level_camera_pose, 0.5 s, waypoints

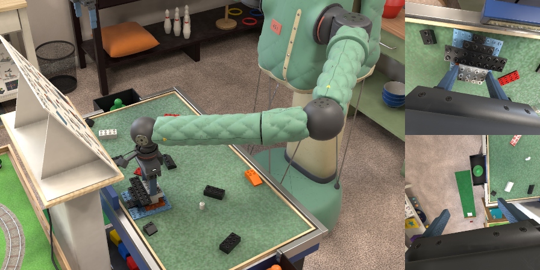R -421 828 1762, 0 100 0, 60 0 -80, 110. L -160 1117 1190, 0 100 0, -41 0 91, 63. Base. Camera 1198, 0 61 79, 100 -1 0
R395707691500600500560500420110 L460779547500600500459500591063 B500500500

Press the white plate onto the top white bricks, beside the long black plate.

L460783547500600500458500591053
